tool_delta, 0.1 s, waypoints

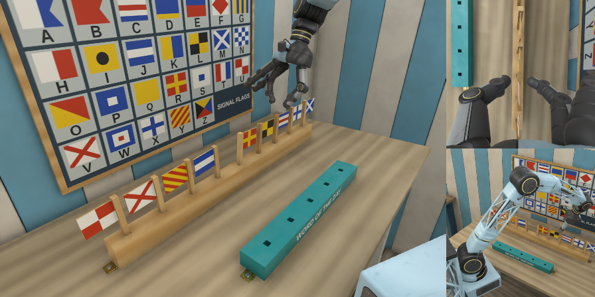R 167 265 849, -33 91 -24, -71 -8 70, 32, tips 0 -32 176, 30 123 159, 0 23 178, -30 123 159. Base. Camera 476, -2 46 89, 100 4 0

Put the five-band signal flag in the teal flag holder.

R501499500501500500483t500509497i500499501m500484495r500499501 B499500500
